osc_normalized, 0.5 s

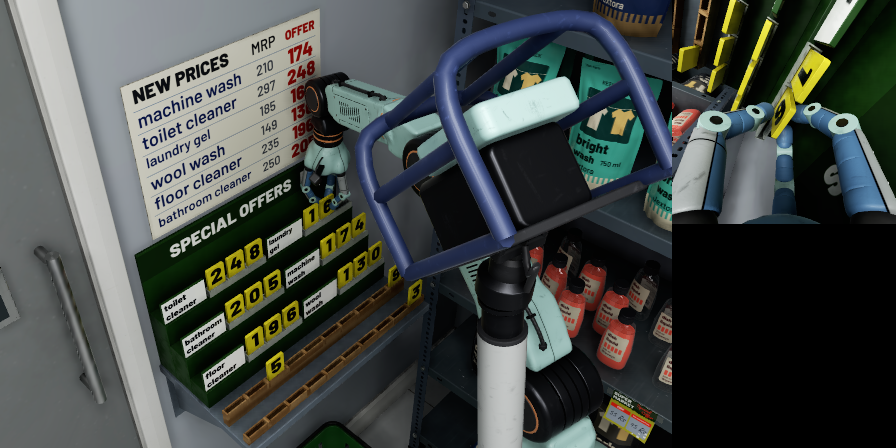R 577 -150 1063, 4 1 -100, 100 -2 4, 17, tips 0 -20 146, 13 8 146, -12 8 146. Base. Camera -254 697 1954, 54 -56 -63, -73 -69 0

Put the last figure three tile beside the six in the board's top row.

[-0.023, -0.005, 0.136, 0.000, 0.000, 0.000, 0.64, 0.000, -0.004, 0.002, 0.019, 0.012, -0.001, -0.023, 0.006, -0.001, 0.000, 0.000, 0.000]
